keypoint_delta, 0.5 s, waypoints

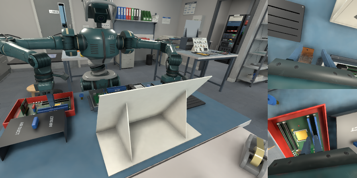R -384 356 529, 0 100 1, 43 0 -90, 13. L 229 363 691, -1 100 1, -90 0 -43, 63. Base. Camera 419, 2 44 90, 100 -5 0

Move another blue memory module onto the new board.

R502525501499500499499500499 L500500500 B500500500
